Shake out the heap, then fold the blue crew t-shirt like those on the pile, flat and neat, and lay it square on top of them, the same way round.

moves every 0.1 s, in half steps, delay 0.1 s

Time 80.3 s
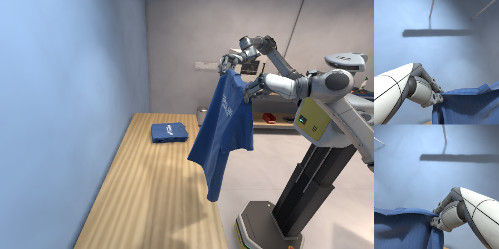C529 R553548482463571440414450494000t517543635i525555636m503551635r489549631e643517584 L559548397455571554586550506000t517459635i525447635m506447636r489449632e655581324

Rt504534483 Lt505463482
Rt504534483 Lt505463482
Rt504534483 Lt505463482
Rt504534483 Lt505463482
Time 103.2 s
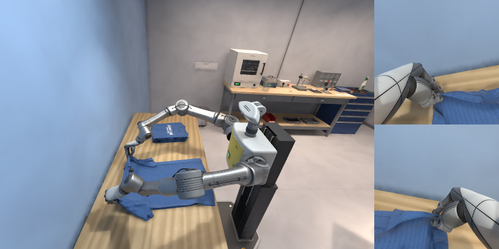C529 R407717491494594466402500519000t517544635i526554636m503550635r489549631e502634550 L413716407489594532595500532000t517459635i525447635m506447636r489449632e514627362

Rt504534483 Lt505463482
Rt504534483 Lt505463482
Rt504533483 Lt505463482
Rt504533483 L502498500t505463482
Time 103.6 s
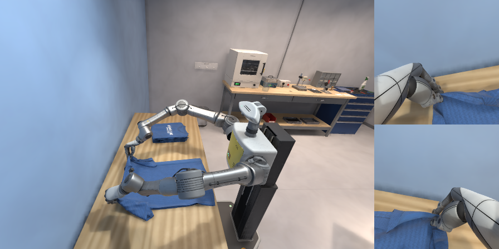C529 R408716491493594466402500519000t517544635i526554636m503550635r489549631e502634550 L413716407489594532595500532000t517459635i525447635m506447636r489449632e514626362

R504500499500500498500t504533483 L502500500500500498500t505463482
R504508499500498488500t504534484 L500508502502502487500t505463482e485498536
R504518499498498478500t504534484 L496518503506502478500t505463482e474500556
R504526497497496472500t504534484 L493524505507502472500t505463482e474518556
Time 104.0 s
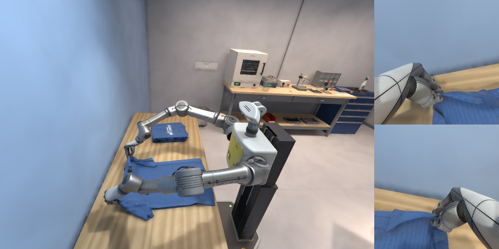C529 R408718491501594466402508519000t517544635i526555636m503550635r489549631e501639550 L413718407497594534595491531000t517458635i525447635m506447636r489449632e512626367

R504526497496496470500t504533483 L493526505505504473500t505463482e473550540
R505526495498496470500t504533483 L497528507504506471500t505463482
R505524495498496470500t504533483 L497526505506504470500t505463482
R505524495499496472500t504533484 L497526507506504470500t505463482
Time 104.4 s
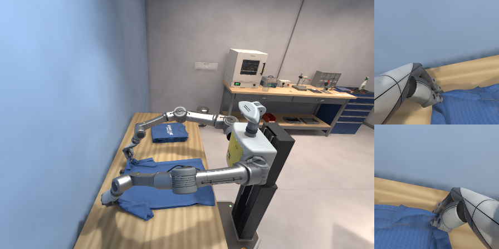C529 R409723491520591464405527516000t517544635i526555636m503550635r489549631e499647545 L412723408515591538592474528000t517458635i525447635m506447636r489449632e509633371

R505524497497496474500t504533484 L499526506505504473500t505463482
R507516496498498482500t504533484 L503518505502504481500t505463482
Rt504533484 L506506501t505463482
R506496501500500500500t504533484 L508496498500500500500t505463482
